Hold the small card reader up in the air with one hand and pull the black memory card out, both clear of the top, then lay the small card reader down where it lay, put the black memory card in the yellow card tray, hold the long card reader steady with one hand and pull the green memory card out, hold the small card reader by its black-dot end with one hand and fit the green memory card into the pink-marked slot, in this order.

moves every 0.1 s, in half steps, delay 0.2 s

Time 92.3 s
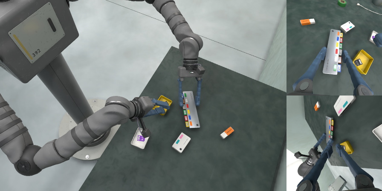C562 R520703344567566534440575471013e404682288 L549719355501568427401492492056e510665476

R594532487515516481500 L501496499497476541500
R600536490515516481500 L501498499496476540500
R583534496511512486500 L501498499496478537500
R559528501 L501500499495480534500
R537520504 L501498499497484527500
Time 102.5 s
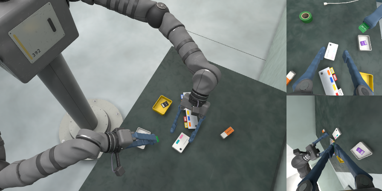C562 R508696308578559522444581484001e379682275 L535712315471580447415504552064e514655426

L494500478
R500500500500502500500 L498500490
L498500496501500499500
R500500500
L500500500
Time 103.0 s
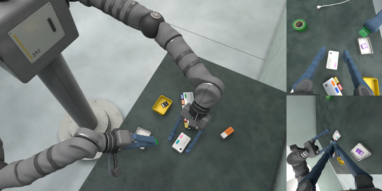C562 R507696307579559518443581485001e378681275 L533712308467582452421504561064e508651408

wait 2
L499506499
L497514494
L494528492
L494540492
L497544494
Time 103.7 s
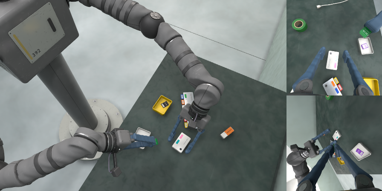C562 R507696307579559518443581485001e378682275 L533713307468582453421504561064e507651407

L498540496
L499530499
L500520500500500500469
L500512500
hold
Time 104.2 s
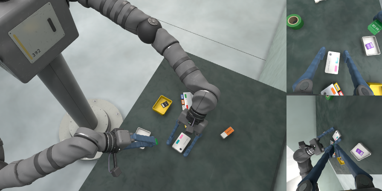C562 R507696307579559518443581485001e378682275 L532721306468582453421504561064e505655404

hold
hold
hold
hold
hold
